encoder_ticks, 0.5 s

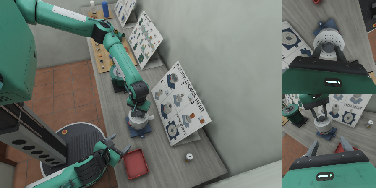R joints -28 28 11 126 63 -54 138, 419 -287 201, 62 54 -58, 66 -75 0, 76. L joints 67 -2 -96 70 -110 77 -54, 542 -136 152, 0 -1 -100, -76 65 0, 48. Torso joints 845. Base. Camera 423 -547 915, 18 57 -81, 96 -26 3
1730,2365,2168,3483,2764,1439,3622,76,2811,2021,951,2850,795,2926,1431,48,845,0,0,2048

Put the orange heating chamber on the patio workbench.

1730,2365,2169,3484,2763,1438,3624,76,2849,2013,897,2846,851,2892,723,48,844,0,0,2048
